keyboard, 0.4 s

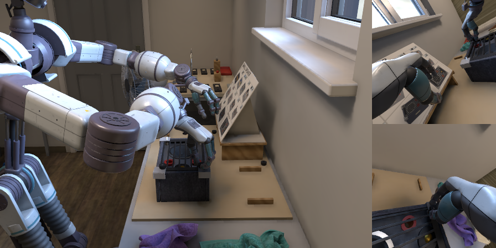R 38 580 1109, 4 100 -2, 78 -4 -62, 14, tips 21 40 153, 34 75 155, 8 75 154. L 93 554 1547, 31 88 -35, -57 47 67, 58, tips 22 -18 153, 34 -97 155, 9 -97 155. Base. Camera 1588, -1 37 93, 100 3 0

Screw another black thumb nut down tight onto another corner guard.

R> thumb -4 -17 5 index 2 11 3 middle 0 7 2 L> x1
